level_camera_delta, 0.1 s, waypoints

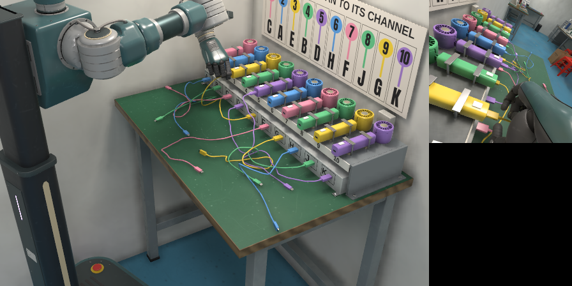R 36 778 1584, 20 98 7, 37 0 -93, 14, tips 18 26 107, 17 66 107, 6 43 74, -10 41 64, -22 40 58. Base. Camera 892, 0 55 83, 100 0 0

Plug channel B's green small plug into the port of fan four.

R497492499500500500498t500502500i500500500m500500501r500499502l501499501 B499499500
